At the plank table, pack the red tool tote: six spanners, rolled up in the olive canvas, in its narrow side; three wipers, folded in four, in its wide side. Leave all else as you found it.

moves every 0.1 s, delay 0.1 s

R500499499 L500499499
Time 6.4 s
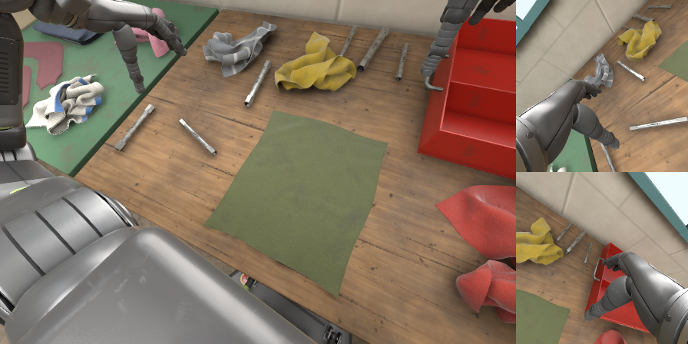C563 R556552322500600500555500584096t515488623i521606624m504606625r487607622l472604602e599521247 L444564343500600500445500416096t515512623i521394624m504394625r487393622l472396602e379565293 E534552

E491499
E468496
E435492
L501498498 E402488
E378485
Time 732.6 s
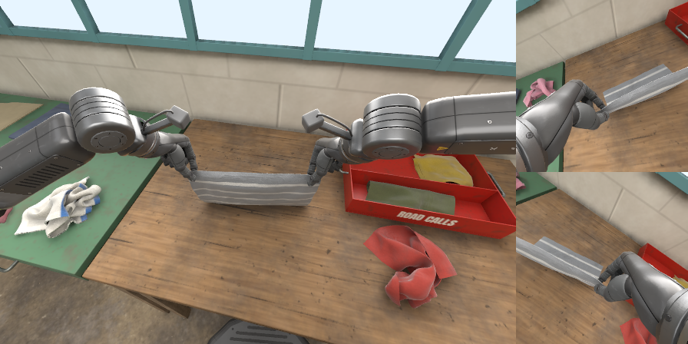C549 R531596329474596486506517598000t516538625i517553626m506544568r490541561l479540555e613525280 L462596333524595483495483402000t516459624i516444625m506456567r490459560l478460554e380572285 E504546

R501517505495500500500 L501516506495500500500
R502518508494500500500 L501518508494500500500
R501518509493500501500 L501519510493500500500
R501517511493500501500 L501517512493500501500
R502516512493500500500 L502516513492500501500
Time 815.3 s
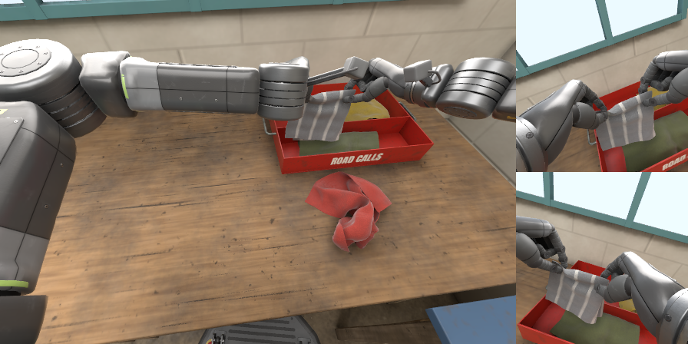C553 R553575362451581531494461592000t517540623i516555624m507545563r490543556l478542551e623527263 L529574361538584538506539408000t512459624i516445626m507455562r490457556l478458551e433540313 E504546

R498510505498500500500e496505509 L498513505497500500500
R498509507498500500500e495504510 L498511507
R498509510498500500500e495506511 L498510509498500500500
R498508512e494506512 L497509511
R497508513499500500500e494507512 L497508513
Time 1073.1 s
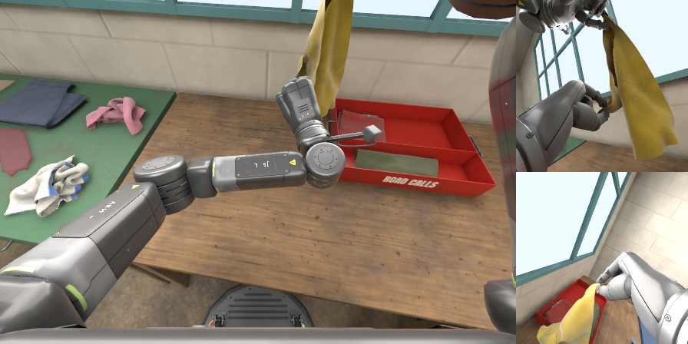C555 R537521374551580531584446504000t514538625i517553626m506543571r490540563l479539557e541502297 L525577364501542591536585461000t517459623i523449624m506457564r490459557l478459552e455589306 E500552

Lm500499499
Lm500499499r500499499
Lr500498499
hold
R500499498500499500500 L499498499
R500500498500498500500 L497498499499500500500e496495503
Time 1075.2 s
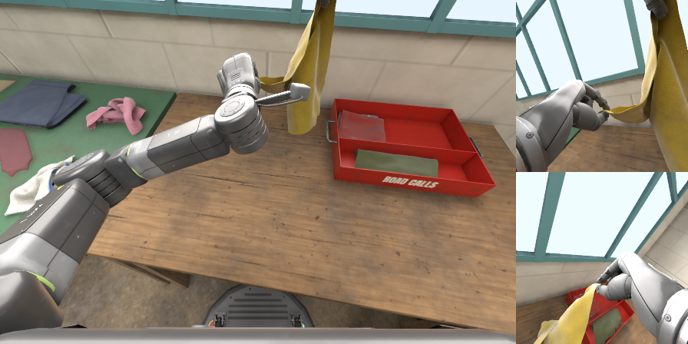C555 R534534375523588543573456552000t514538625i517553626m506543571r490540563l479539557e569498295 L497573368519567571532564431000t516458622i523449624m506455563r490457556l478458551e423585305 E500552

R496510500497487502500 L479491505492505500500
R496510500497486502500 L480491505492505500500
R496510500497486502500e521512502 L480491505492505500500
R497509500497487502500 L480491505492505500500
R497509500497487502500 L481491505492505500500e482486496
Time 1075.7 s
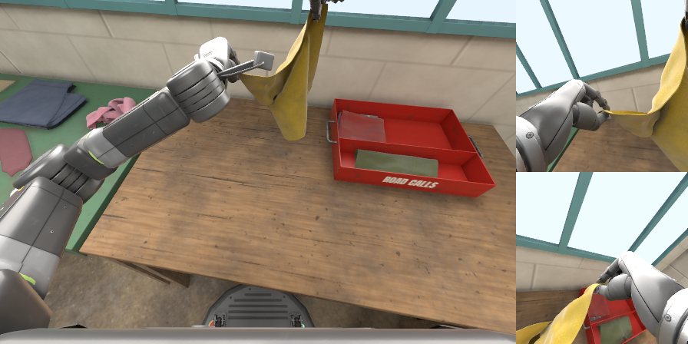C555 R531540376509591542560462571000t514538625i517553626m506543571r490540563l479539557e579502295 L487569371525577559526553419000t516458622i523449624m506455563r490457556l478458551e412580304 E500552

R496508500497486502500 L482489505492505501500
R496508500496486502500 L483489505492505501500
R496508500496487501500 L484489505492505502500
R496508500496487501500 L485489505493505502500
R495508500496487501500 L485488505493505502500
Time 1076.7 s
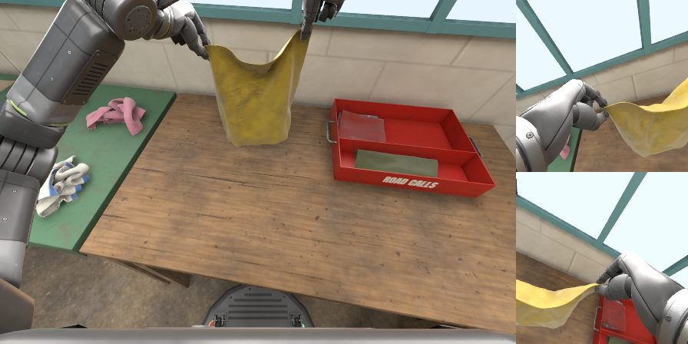C555 R526550377488596526520476595000t514538625i517553626m506543571r490540563l479539557e592511295 L470560376528592529507528404000t516457622i523449624m506455563r490457556l478458551e402566303 E500552

R497505500497490500500 L490491504494504502500
R498504500498491500500 L492492502495503502500
R498503500498494501500 L494494501496502501500
R499501499499496501500 L496495501498502500500
R499500499 L498497500499501500500
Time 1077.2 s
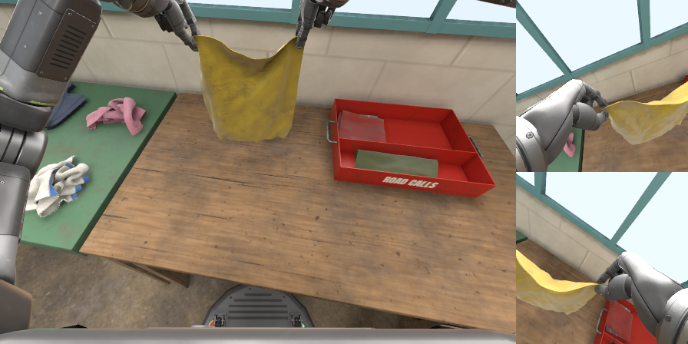C555 R524554377483597518504482598000t514538625i517553626m506543571r490540563l479539557e594515296 L465556378527595518499518402000t516457622i523449624m506455563r490457556l478458551e402561304 E500552

R500500499500499500500
R500499499
L500499499
hold
hold
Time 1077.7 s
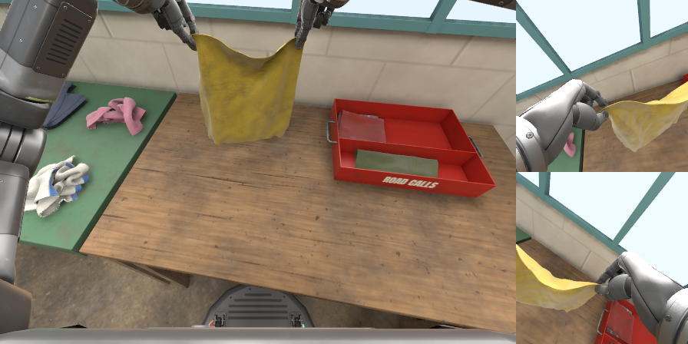C555 R523554377483597518502482598000t514538625i517553626m506543571r490540563l479539557e595516296 L464555378527595516499517402000t516457622i523449624m506455563r490457556l478458551e402560304 E500552

hold
hold
hold
hold
hold
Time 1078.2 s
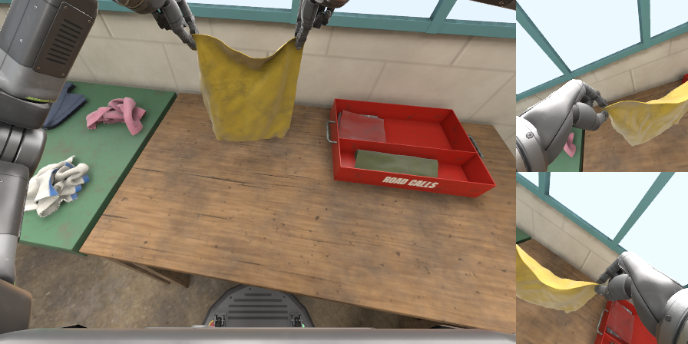C555 R523554377483597518502482598000t514538625i517553626m506543571r490540563l479539557e595516296 L464555378527595516499517402000t516457622i523449624m506455563r490457556l478458551e402560304 E500552

hold
hold
hold
hold
hold
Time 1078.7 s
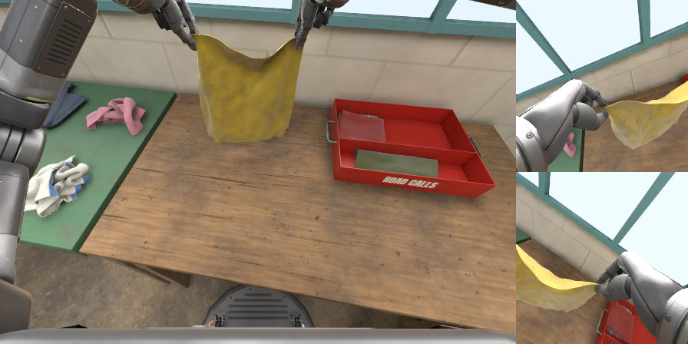C555 R523554377483597518502482598000t514538625i517553626m506543571r490540563l479539557e595516296 L464555378527595516499517402000t516457622i523449624m506455563r490457556l478458551e402560304 E500552

hold
hold
hold
hold
hold
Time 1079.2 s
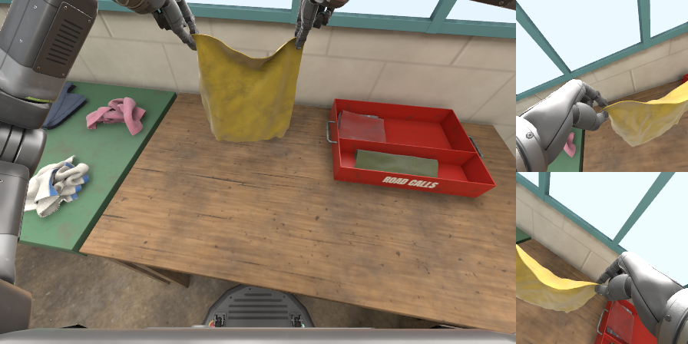C555 R523554377483597518502482598000t514538625i517553626m506543571r490540563l479539557e595516296 L464555378527595516499517402000t516457622i523449624m506455563r490457556l478458551e402560304 E500552

hold
hold
hold
hold
hold
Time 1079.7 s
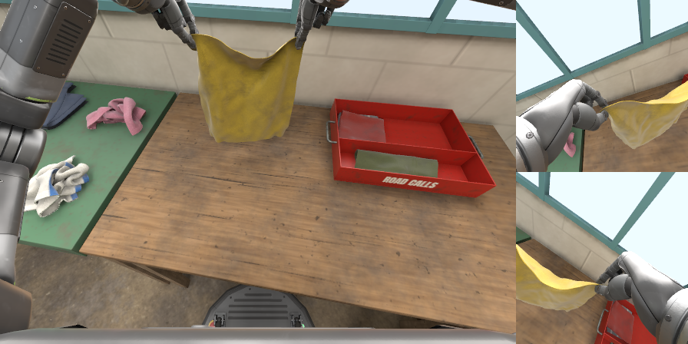C555 R523554377483597518502482598000t514538625i517553626m506543571r490540563l479539557e595516296 L464555378527595516499517402000t516457622i523449624m506455563r490457556l478458551e402560304 E500552

hold
hold
hold
hold
R500499499499500500500t502509498i501494498 L500499499499500501500
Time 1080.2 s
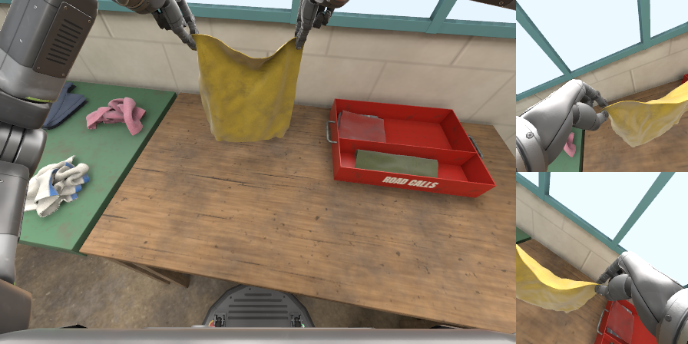C555 R523554377483597518502482598000t514538625i517553626m506543571r490540563l479539557e595516296 L464555378527595516499517402000t516457622i523449624m506455563r490457556l478458551e402560304 E500552

R500500499t502515495i502487495m500500499l500500499
R501501499498500500500t503523492i503480492m500500497r500501498l500501498 L499500499498500500500
R501501499497500500500t503527489i504477489r500500497 L498501499497500500500
R501501499496500500500i504476489m500500497r500500497l501501498 L497501500497500501500
R501501499496500500500m500500497r500500497l500501498 L497501500496500501500
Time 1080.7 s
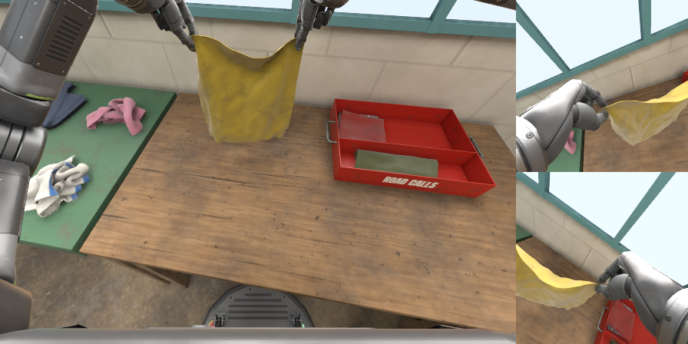C555 R524555377483598514502486599000t514540625i517553626m506543569r490541561l479540555e594516296 L464556378526596513499514401000t516457622i523449624m506455563r490457556l478458551e403560304 E500552

R502502500495499501500t503526490m500500497l500501498 L496502500495500501500
R502502500495500501500m500500497r500501497l500500498 L496502499494500501500
R502503500495500501500l500501498 L497502500495500502500
R501502499495500500500m500501498 L497502500495500501500
R502502499496500500500r499501499l500501499 L497501500496500501500
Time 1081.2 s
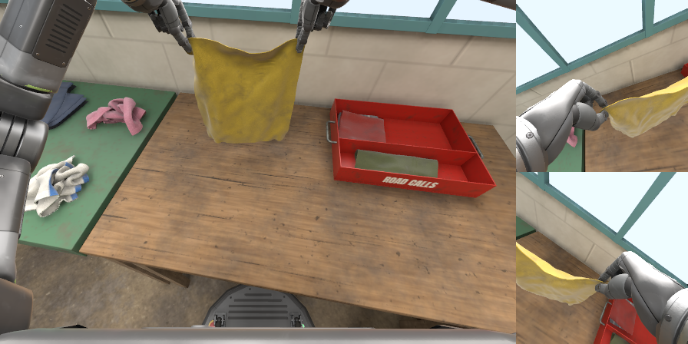C555 R524556377481598505502495600000t514541625i517553626m506544564r490542557l478542552e593517297 L461558378524597504498505400000t516457622i523449624m506455563r490457556l478458551e404558305 E500552

R501501500497500500500 L497500499497500501500
R501500500498500501500m500501499r500501499 L499500499498500501500
R501500499498500500500r500501499 L499500499
R501499499499500500500 L500500499499500500500
hold
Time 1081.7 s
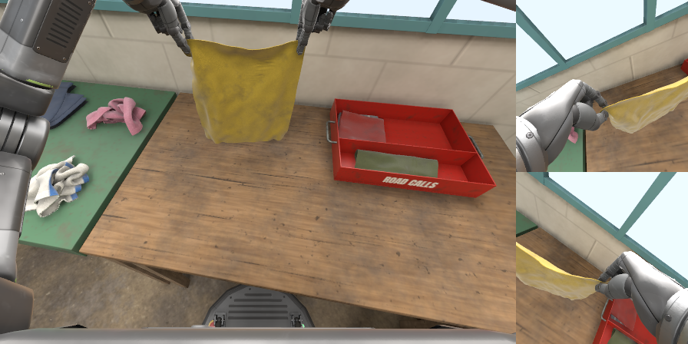C555 R525557377481598500502500600000t514541625i517553626m506545563r490543556l478542551e592518298 L460558378523597500498500400000t516457622i523449624m506455563r490457556l478458551e405557306 E500552

hold
hold
hold
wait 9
R500510477499500500500 L500509477499500500500
R500523454498500500500 L500522454498500500500e474518482
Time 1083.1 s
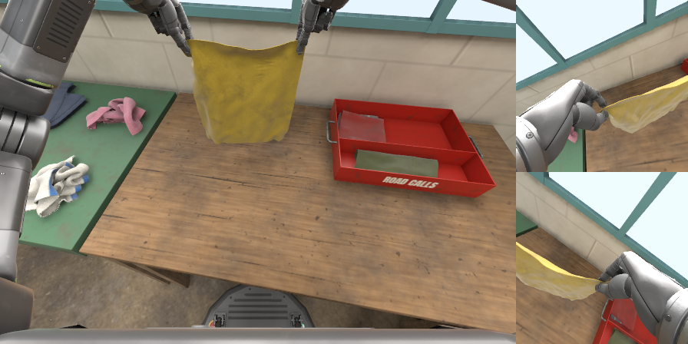C555 R525557377481598500502500600000t514541625i517553626m506545563r490543556l478542551e592518299 L460559378523597499498500400000t516457622i523449624m506455563r490457556l478458551e405557306 E500552

R500533437496500500500e528502483 L499533438496500500500e467524475
R500538432494500500500e524504484 L499538432494500500500e469525472
R500541434493500500500e520507488 L499541433493500500500e472524471
R500540441493500500500e516509492 L499540440493500500500
R500535453493500500500e511509496 L500535452493500500500
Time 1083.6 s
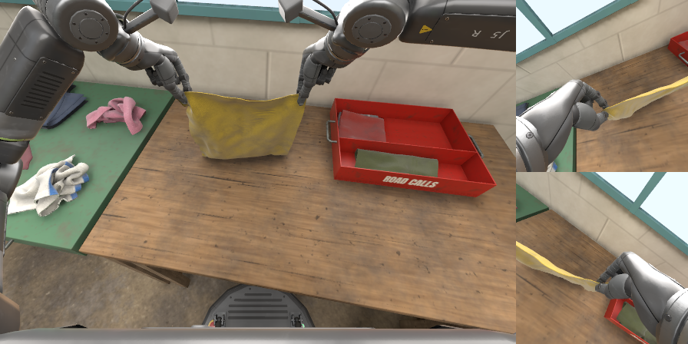C555 R524574348481598493502507600000t514541625i517553626m506545563r490543556l478542551e604519291 L460575349523597493499493400000t516457622i523449624m506455563r490457556l478458551e390568294 E500552

R500529464494500500500e506508499 L500529463494501500500
R500521476496500500500 L500521476495501500500
R500514486 L500514487
R500507494499500500500 L500507494
hold
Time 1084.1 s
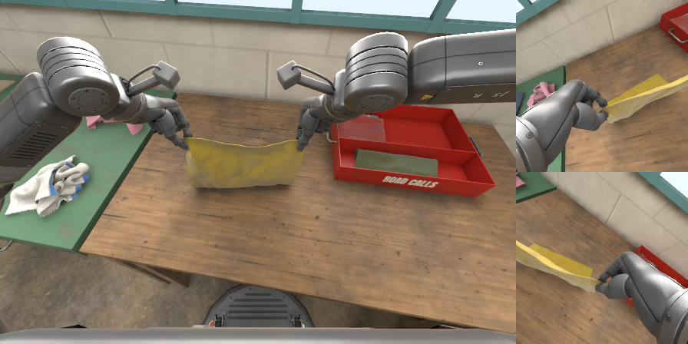C555 R524588331481597486502515599000t514541625i517553626m506545563r490543556l478542551e608523290 L459589332523596485498485401000t516457622i523449624m506455563r490457556l478458551e383574285 E500552

hold
hold
hold
hold
R500499500
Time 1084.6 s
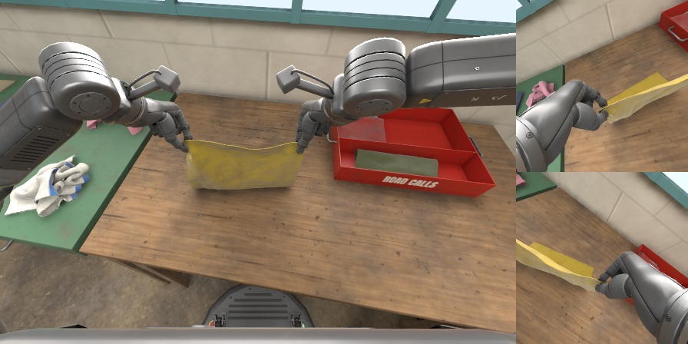C555 R524589330481597485502515599000t514541625i517553626m506545563r490543556l478542551e608524290 L459590332523596484498484401000t516457622i523449624m506455563r490457556l478458551e383574284 E500552

hold
hold
hold
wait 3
R500501500499500500500 L501501499499500501500
R500505500 L501504500499500502500
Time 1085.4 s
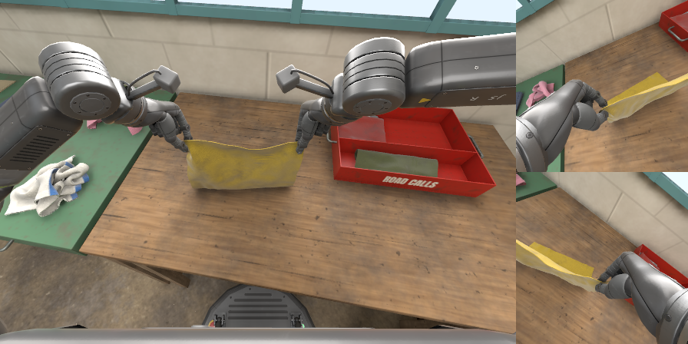C555 R524589331481597485502515599000t514541625i517553626m506545563r490543556l478542551e608524290 L459590332523596484498484401000t516457622i523449624m506455563r490457556l478458551e383574284 E500552

R500510501498500500500 L501509501499500503500
R500513501498500500500 L501513501498501504500
R500517502497500500500 L501517501497501504500
R500519503496500500500 L500518503496501504500
R499520505495500500500 L500519504495501504500
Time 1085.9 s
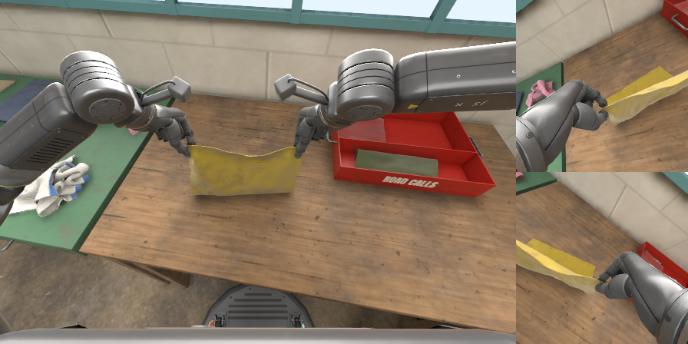C555 R524595331481596482502519598000t514541625i517553626m506545563r490543556l478542551e607527293 L459596332517597481498481402000t516457622i523449624m506455563r490457556l478458551e385576286 E500552

R499520507494500500500 L499519505494501504500
R499519510493500500500 L499519506493500503500
R498518511492500501500 L498518508492500501500
R498518511491500501500e489508510 L498518509491500500500
R498518512491500500500 L498517508491500500500
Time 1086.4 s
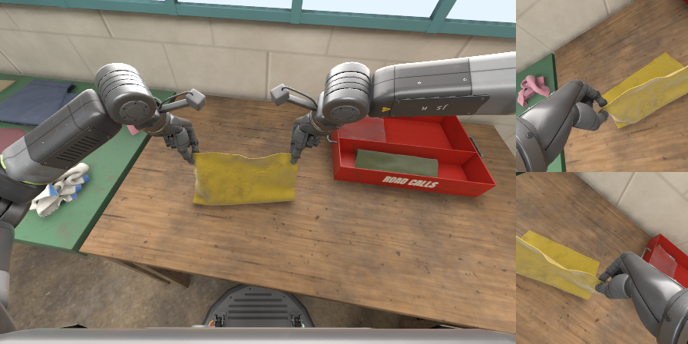C555 R523605336481593470501531595000t514541625i517553626m506545563r490543556l478542551e603533297 L459606335512594469498469405000t516457622i523449624m506455563r490457556l478458551e388579288 E500552

R498517512492500500500 L498517508491500500500
R498518511491500500500 L498517509491500500500
R499518511491500500500 L498518509491500500500
R498518512491500500500 L498518508491500501500
R498518512491500500500 L498518508491500501500
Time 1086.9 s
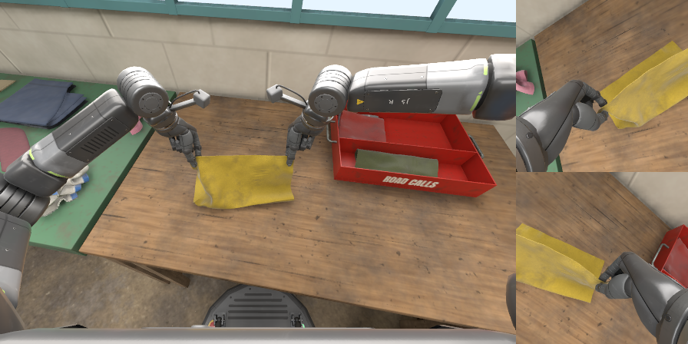C555 R522615341480587455501547588000t513541625i517553626m506545563r490543556l478542551e597538303 L458616340512588453498453412000t516457622i523449624m506455563r490457556l478458551e393582290 E500552

R498518511491500500500 L499517508492500500500
R499519511492500500500 L498518508492500500500
R499519510492501500500 L498518508492500500500
R498519509492501500500 L499519507491500500500
R498519509492500500500 L499518507492500500500
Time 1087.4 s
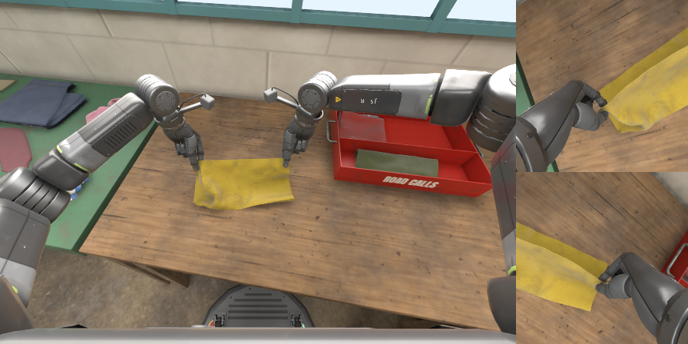C555 R521625347480578441501560580000t513541625i517553626m506545563r490543556l478542551e589548308 L456625344511579440498440420000t515457622i523449624m506455563r490457556l478458551e399584294 E500552

R499518508493500500500 L499517506493500500500
R499515506494500500500 L499514504495500500500
R500510504496500500500 L499510502496500501500
R500506502497500500500 L500506501497500501500
L500502500
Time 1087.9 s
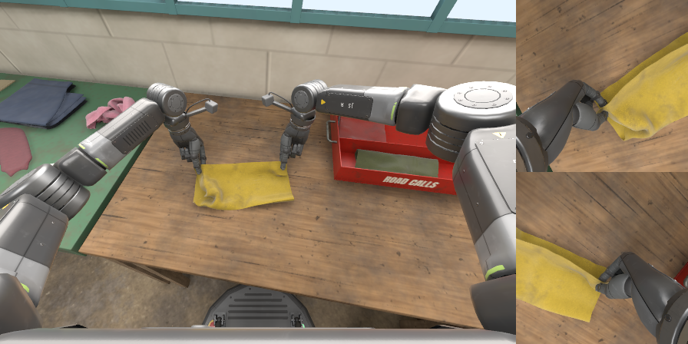C555 R520634351480570432501570572000t513541625i517553626m506545563r490543556l478542551e581556311 L456634346511571430498430428000t515457622i523449624m506455563r490457556l478458551e405586297 E500552

R500500500
L500499499
hold
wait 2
R500497498 L500497499501498500500
R500495498501499500500 L500495498501497501500
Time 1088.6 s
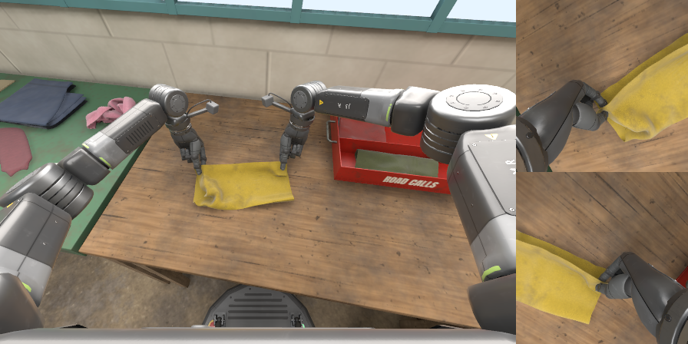C555 R520635351480570431501571571000t513541625i517553626m506545563r490543556l478542551e580557311 L456635347511570430499429429000t515457622i523449624m506455563r490457556l478458551e406586297 E500552

R501492497503499500500 L500493497501495503500
R501490496504498500500 L500490496502493504500
R501488495504498500500 L499487496503490505500
R500486494504498501500 L499486495503489505500
R500485494505498501500 L499486495503488505500e494493499
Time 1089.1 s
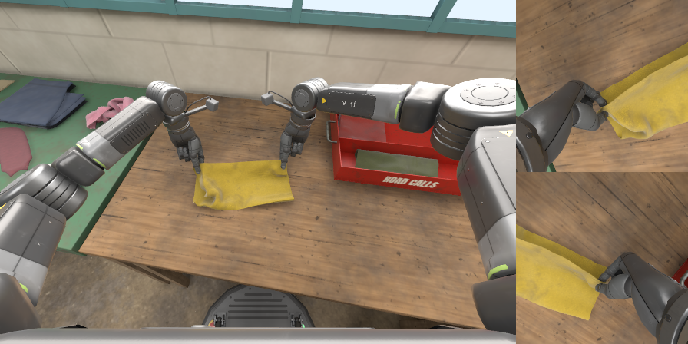C555 R520631350482573434500567574000t513541625i517553626m506545563r490543556l478542551e583554310 L455631346515573433511432428000t515457622i523449624m506455563r490457556l478458551e404585296 E500552

R500485494505498500500 L500485495503488506500
R500483493506497500500 L500483494504489506500
R500482492506498500500e510483496 L500482492504490506500e492490500
R500479491508499501500 L499479491506490505500e488484500
R500477489509499501500 L500477490507490505500e487480500
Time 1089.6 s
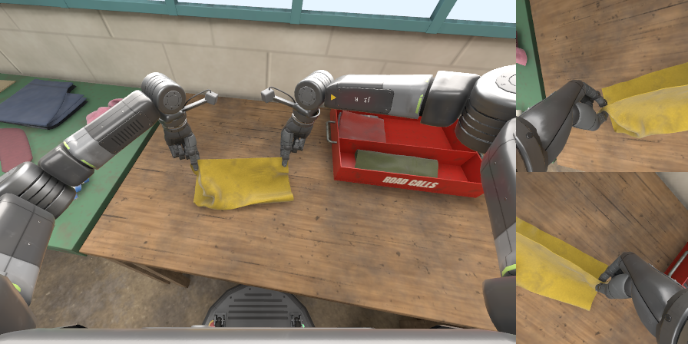C555 R520623347484579441496559580000t513541625i517553626m506545563r490543556l478542551e588547308 L455624343520579442532439427000t515457622i523449624m506455563r490457556l478458551e400582296 E500552

R501475488510499501500 L500476488508491505500e488479499
R501475487510500500500 L501475487508491506500e489478500
R501475487510500500500 L501475487508492505500e490477500
R500476487510500501500 L501475487509493505500e491477500
R500474487511500501500 L500475487509494504500e491476499
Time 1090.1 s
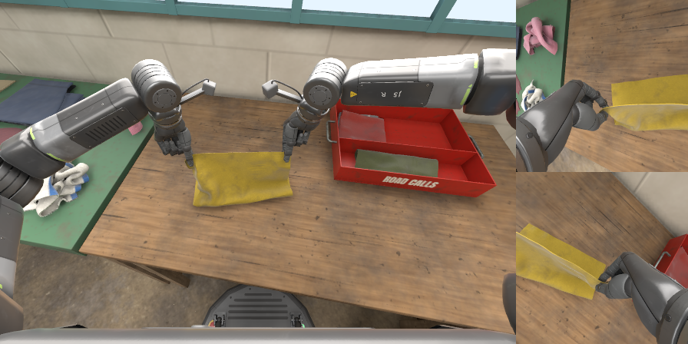C555 R520612342484588456495544590000t513541625i517553626m506545563r490543556l478542551e595536303 L455612338521588458549454426000t515457622i523449624m506455563r490457556l478458551e393571295 E500552

R500474485511500501500 L500475486509494503500e491476498
R501475484511500501500 L501475485509496502500e491477497
R501476485511500501500 L501476485510497502500e492477496
R501478486509500500500 L501479486509497501500e493477496
R500481489508500500500 L501482488507498501500e495479497
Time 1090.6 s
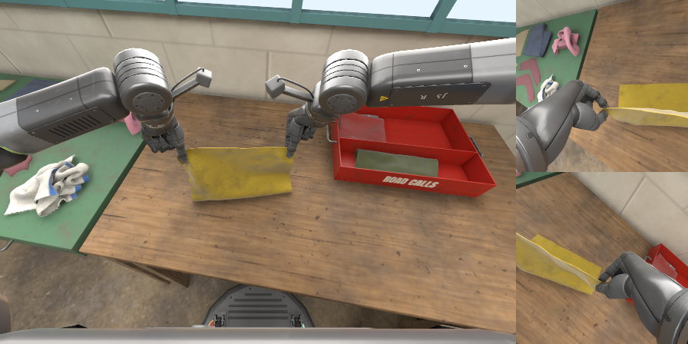C555 R520599336482595475495525597000t513541625i517553626m506545563r490543556l478542551e602528297 L455600332519595476558470425000t514457622i523449624m506455563r490457556l478458551e389558294 E500552

R500487491506500500500 L500487491505499501500e498483498
R501491494504500500500 L500490495504499501500e497488498
R501495497 L500495497e499494499
hold
R500499499
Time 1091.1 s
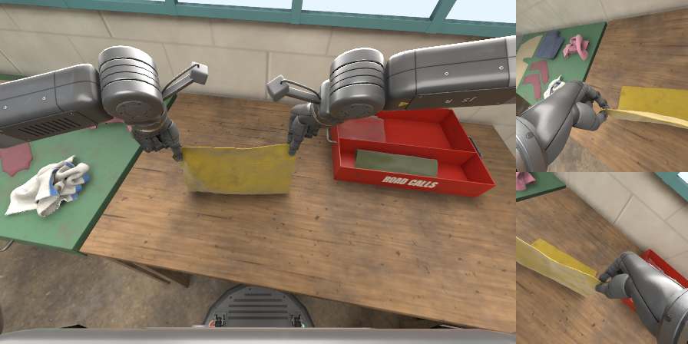C555 R520593333482597484495516599000t513541625i517553626m506545563r490543556l478542551e604525294 L455594329518597486561478424000t514457622i523449624m506455563r490457556l478458551e387551293 E500552

hold
hold
hold
hold
hold
